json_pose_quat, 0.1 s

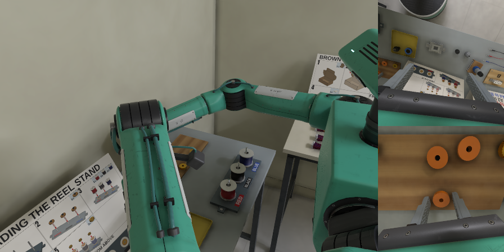R 736 -110 829, 1 1 -100, -8 100 1, 46. L 464 286 1168, 0 0 -100, 0 100 0, 110. Base. Camera 228 643 1644, 33 -77 -55, -93 -37 -3
{"right": {"position": [0.736, -0.110, 0.829], "rotation": [0.003, -0.039, 0.999, 0.003], "gripper": 0.046}, "left": {"position": [0.464, 0.286, 1.168], "rotation": [0.001, 0.000, -1.000, 0.001], "gripper": 0.110}, "base": [0.000, 0.000, 0.000]}

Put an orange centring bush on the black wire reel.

{"right": {"gripper": 0.020}, "left": {"position": [0.465, 0.286, 1.168], "rotation": [0.000, 0.000, -1.000, 0.000]}}
